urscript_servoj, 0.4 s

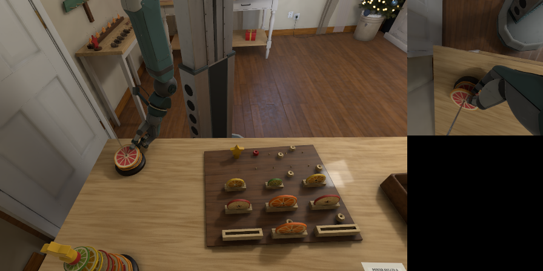R joints 88 102 81 -40 171, 73 -512 53, 13 -95 -28, -14 26 -96, 0, tips 15 38 124, 16 55 126, 6 45 64. Torso joints 981. Base. Camera 597 -621 564, -55 43 -71, 67 74 -7
servoj([1.5274, 1.7842, 1.4075, -0.6973, 2.9859])
rq_move(255)
set_thumb([0.015, 0.038, 0.124])
set_index([0.016, 0.055, 0.126])
set_middle([0.006, 0.045, 0.064])
set_torso([0.981])
set_base([0.000, 0.000, 0.0000])

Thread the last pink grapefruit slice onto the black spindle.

servoj([1.5277, 1.7826, 1.4087, -0.6957, 2.9859])
rq_move(241)
set_thumb([0.015, 0.032, 0.124])
set_index([0.015, 0.062, 0.126])
set_middle([0.006, 0.044, 0.069])
set_base([0.000, 0.000, -0.0001])
